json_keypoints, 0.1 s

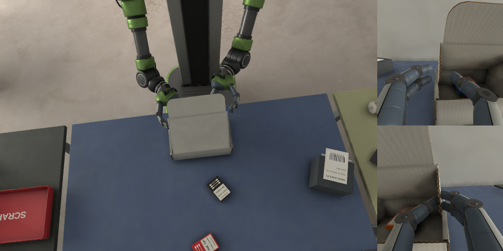R 492 -114 116, 99 9 5, 9 -99 4, 0, tips 0 -8 145, 12 7 146, -12 7 146. L 442 97 123, 100 0 4, 1 -100 -7, 30, tips 0 25 145, 12 -22 146, -12 -22 146. Base. Camera 868 18 1016, -37 -6 -92, 2 100 -8
{"right": {"points": [372.6, -125.0, 109.4, 491.0, -103.8, 115.2, 492.8, -123.7, 116.0], "thumb": [0.0, -7.6, 144.6], "index": [11.5, 7.1, 146.1], "middle": [-11.5, 6.8, 146.4]}, "left": {"points": [322.3, 96.2, 117.4, 442.4, 71.7, 120.9, 442.1, 121.4, 124.2], "thumb": [0.0, 24.7, 145.4], "index": [11.5, -22.0, 146.2], "middle": [-11.5, -22.2, 146.5]}, "base": [0.0, 0.0, 0.000]}

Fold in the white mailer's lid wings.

{"right": {"points": [372.2, -124.9, 109.3, 490.6, -103.6, 115.1, 492.5, -123.5, 115.9], "thumb": [0.0, 6.5, 137.8], "index": [11.5, -7.4, 139.3], "middle": [-11.5, -4.3, 141.4]}, "left": {"points": [292.1, 98.2, 143.1, 410.2, 62.7, 138.4, 413.6, 118.6, 151.3], "thumb": [0.0, 27.8, 145.6], "index": [11.5, -27.0, 146.2], "middle": [-11.5, -27.2, 146.4]}, "base": [-0.1, -0.1, 0.000]}
